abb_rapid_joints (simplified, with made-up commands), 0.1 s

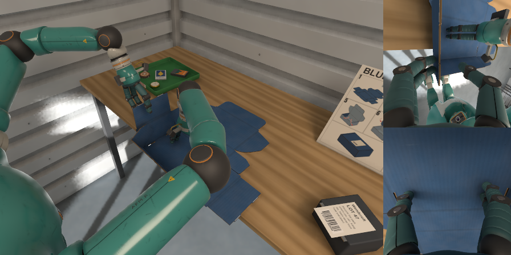R joints 131 36 -89 67 106 -85 -32, 593 -3 816, -2 1 -100, -1 100 1, 126, tips 0 -75 145, 12 74 147, -12 74 147. L joints 141 81 -89 103 -56 71 -38, 527 141 953, 9 -42 -90, 0 -91 42, 43, tips 0 31 145, 12 -29 147, -12 -29 146. Torso joints 306. Base. Camera 198 -435 1424, 52 55 -65, 73 -69 0
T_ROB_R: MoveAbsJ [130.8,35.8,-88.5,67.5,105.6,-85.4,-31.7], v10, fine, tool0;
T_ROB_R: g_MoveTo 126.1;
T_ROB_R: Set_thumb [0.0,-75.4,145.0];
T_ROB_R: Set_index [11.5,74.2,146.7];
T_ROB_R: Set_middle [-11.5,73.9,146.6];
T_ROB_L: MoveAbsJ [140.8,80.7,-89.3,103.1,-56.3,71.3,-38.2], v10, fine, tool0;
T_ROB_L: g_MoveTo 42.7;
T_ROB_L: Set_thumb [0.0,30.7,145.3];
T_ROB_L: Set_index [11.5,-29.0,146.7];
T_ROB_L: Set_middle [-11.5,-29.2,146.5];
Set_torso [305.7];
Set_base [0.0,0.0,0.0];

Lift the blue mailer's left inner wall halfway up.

T_ROB_R: MoveAbsJ [130.1,35.8,-88.7,67.7,105.5,-84.8,-31.8], v50, fine, tool0;
T_ROB_R: g_MoveTo 117.1;
T_ROB_R: Set_thumb [0.0,-69.4,148.0];
T_ROB_R: Set_index [11.5,73.8,147.4];
T_ROB_R: Set_middle [-11.5,71.0,147.5];
T_ROB_L: MoveAbsJ [138.1,85.9,-89.0,104.8,-56.6,71.8,-42.3], v300, fine, tool0;
T_ROB_L: g_MoveTo 43.0;
T_ROB_L: Set_thumb [0.0,30.9,145.2];
T_ROB_L: Set_index [11.5,-29.2,146.6];
T_ROB_L: Set_middle [-11.5,-28.4,146.5];
Set_base [0.0,-0.1,0.0];
